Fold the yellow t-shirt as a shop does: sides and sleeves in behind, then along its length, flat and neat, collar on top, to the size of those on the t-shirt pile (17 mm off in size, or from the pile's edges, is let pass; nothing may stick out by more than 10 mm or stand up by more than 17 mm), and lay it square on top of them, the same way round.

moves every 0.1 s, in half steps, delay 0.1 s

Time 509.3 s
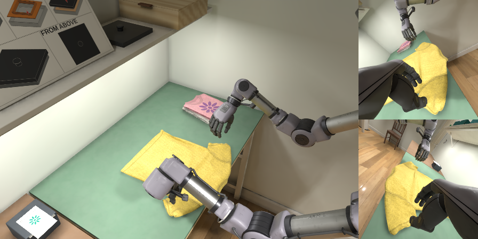C537 R551709499494600496424493436033t515523624i523571625m505571625r487572621l467572609e627683469 L499711414502600505469506405035t515478625i523428625m505428625r487428622l467427609e558682360

hold
hold
hold
hold
hold
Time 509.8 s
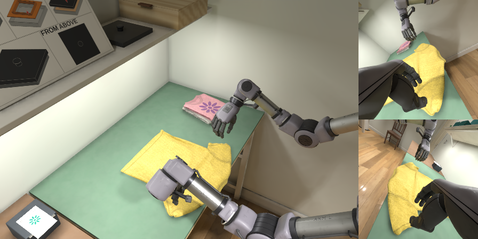C537 R553709498495600496424493436033t515523624i523571625m505571625r487572621l467572609e630682467 L500711413502600505469506405035t515478625i523428625m505428625r487428622l467427609e561681358

hold
hold
L499504498
L498508493500502500500r500501500l500501500
L493514488i500501500
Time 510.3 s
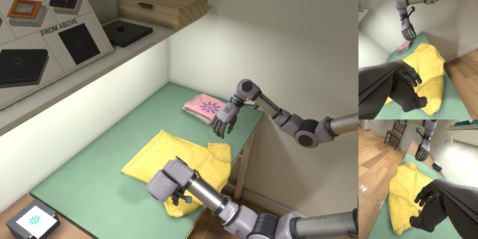C537 R553709498495600496424493436033t515523624i523571625m505571625r487572621l467572609e630682467 L500712412502600505469506405035t515478625i523428625m505428625r487428622l467428609e561682358

L490518485500504500500t500499500m500501500
L487524481500506500500
L487528480500506500500
L489530480500504500500
L492532485502504501500r500501500
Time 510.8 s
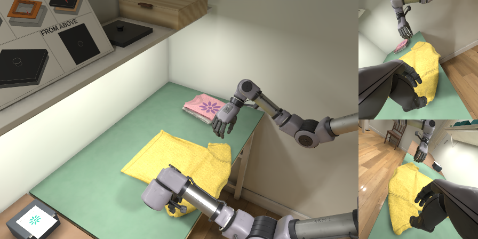C537 R553709498495600496424493436033t515523624i523571625m505571625r487572621l467572609e630682467 L497719407502600505465506407033t516477625i523429625m505429625r487429622l467428609e558680355

L495530490
L495528494
L499526498
L500526500
L500520500
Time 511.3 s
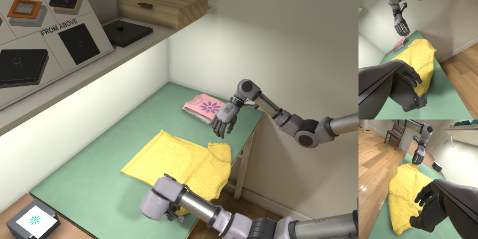C537 R553709498495600496424493436033t515523624i523571625m505571625r487572621l467572609e630682467 L496726406502600506464507407033t516477625i523429625m505429625r487430622l467428609e558681354

L500516500
L500510500
L500506500
L500504500
Lt499498500i500501500m500501500r500502500l500502500
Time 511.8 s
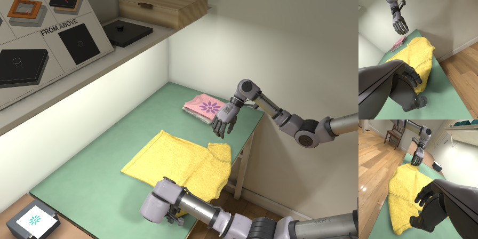C537 R553709498495600496424493436033t515523624i523571625m505571625r487572621l467572609e630682467 L496729406502600506464506407033t516477625i523429625m505429625r487430622l467428609e558681354

L501502502501500498500t499497499r500504500l501504500
L503502505502500499500t500492498i500504499m500502499r500505500l501505500
L503502505t501483496i499508498m500504499l501504500
L503502505502500499500t501484496i499508498m500504499
Lt502481494i499510498m500505499r500502500l500502500
L501500502502500499500t499509503i500497502m500500501r500502500l501503500
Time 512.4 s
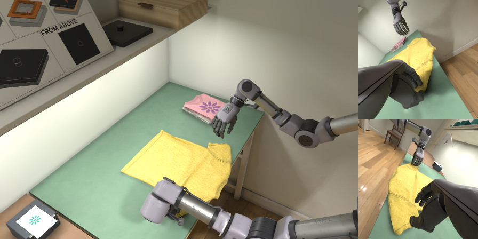C537 R553709498495600496424493436033t515523624i523571625m505571625r487572621l467572609e630682467 L497729407503600508464508407011t516461621i522437624m505434624r488435622l468434609e558680354

L501500502t499510504i500498502m500502501r500502500
L501500504502500499500t498510505i500499502m500502502r500503500l501503500
L501500504504500499500i500503501m500504501
L501500504504500499500t499498500i500505500m500504500r500504500l501503500
L503502503504500499500t499495500i499506500m500506500r501506500l501505500
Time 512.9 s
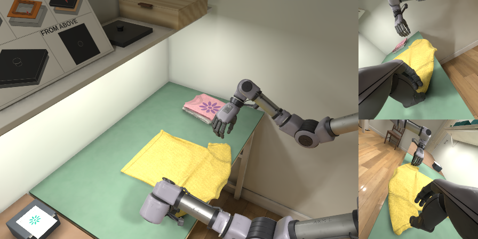C537 R553709498495600496424493436033t515523624i523571625m505571625r487572621l467572609e630682467 L497729408504599510464511407014t516467625i522438626m505438626r488438622l469438609e558680354

L503502505505500497500i499507500l501505500
L503502505505500497500t500495500i499506500m500505500r501506500l501505500
L501504504507500498500t500494500i499507500m500506500r501506500l501505500
Lt500494500i499507499m500506500r501506500l501505500
Lt500493499i499507498m500506499r501506499l501505500
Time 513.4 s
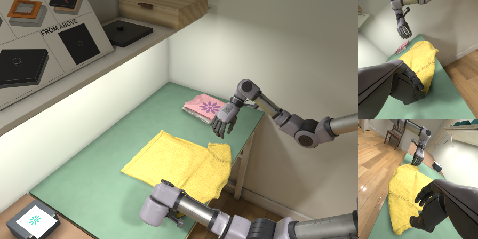C537 R553709498495600495424493436033t515523624i523571625m505571625r487572621l467572609e630682467 L497729409506599515464516408001t515463625i521447626m505447626r489448622l470446609e557680353

L503504503t500492499m500506499r500505499l501505500
Lm500502499l501504500
Lt502482494i499510497m500504498
Lt503470487i499516493m500507496
Lt504465483i498520491m500509495
hold
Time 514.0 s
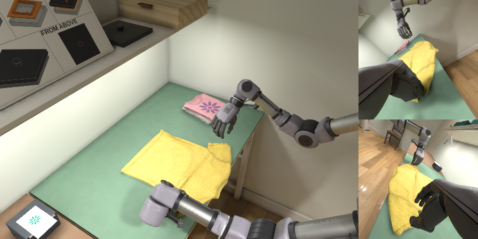C537 R553709498495600496424493436033t515523624i523571625m505571625r487572621l467572609e630682467 L497729409506599515464516408000t515461626i521449626m505449626r489453621l472451609e558680353

hold
L504496501496500501500t504468485i499518492
L503490503493500502500t503477491i499512495m500506497r500498500l500499500
L501488502493500504500t501493497i500501499m500499499r499493500l499493501
L499488502491500503500t501497499i500499500m500499500r500495500l499497499
L499490502491500503500t501500499i500496499m500496500r499494500l499494500
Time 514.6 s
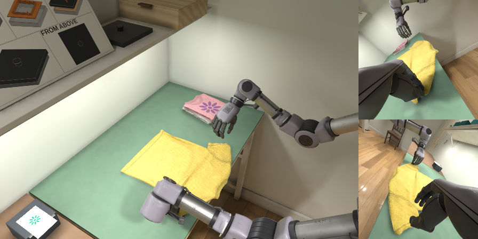C537 R553709498495600496424493436033t515523624i523571625m505571625r487572621l467572609e630682467 L498727409504599511464512407000t514461625i521449626m505449625r489451621l471450610e558681354

L499492502491500503500t501499499i500498499m500499500r500498500l500498499
L499496502491500503500t500503499i501495499m500496500r500496500l499495500
L499500502493500502500t500501500i500498500m500499500r500499501l500498500
L500502500496502501500t500505500i500496500m500496500r500496500l499495500
L501504498496502501500t500507500i501495500m500494499r499493500l499494500
